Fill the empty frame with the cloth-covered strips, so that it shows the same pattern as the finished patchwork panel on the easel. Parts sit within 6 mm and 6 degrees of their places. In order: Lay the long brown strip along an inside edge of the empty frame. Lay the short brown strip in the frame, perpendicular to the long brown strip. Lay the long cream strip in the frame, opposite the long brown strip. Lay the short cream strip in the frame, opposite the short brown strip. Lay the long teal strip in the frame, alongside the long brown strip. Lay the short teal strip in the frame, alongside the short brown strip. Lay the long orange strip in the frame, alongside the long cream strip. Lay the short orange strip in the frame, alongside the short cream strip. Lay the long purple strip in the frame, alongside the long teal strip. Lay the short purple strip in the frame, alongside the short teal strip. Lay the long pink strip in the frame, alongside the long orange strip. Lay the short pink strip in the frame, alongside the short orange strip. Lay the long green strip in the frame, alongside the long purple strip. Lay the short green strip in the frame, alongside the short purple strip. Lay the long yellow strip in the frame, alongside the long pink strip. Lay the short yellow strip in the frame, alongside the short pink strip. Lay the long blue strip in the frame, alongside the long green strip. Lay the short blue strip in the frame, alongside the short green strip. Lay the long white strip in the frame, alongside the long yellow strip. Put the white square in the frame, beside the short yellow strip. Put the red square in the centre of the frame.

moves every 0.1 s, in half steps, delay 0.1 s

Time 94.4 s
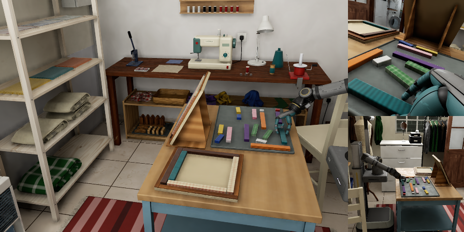C524 R624670583488585448402498520017t513519605i512560605m505536562e712604566

Rt500503500i500497500
Rt500505500i500495500
Rt500505500i500494500
Rt500505500i500495500
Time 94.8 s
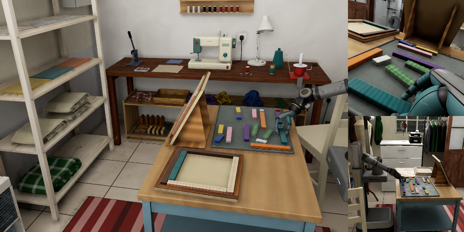C524 R624671583488585448402498520013t513522605i513557606m505536562e712605566

Rt500504499i501495499
Rt501509497i502491497m500500498
R497502500t501513496i502487496m500500497
R497490500
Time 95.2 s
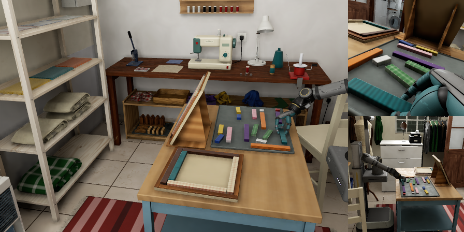C524 R624671583488585448402498520010t513523604i513555605m505536562e712605566

R496476498500502500500t501513496i502487496m500500497
R486456494501510501500i502487496m500500497
R471444483501522504500
R447446470503534506500
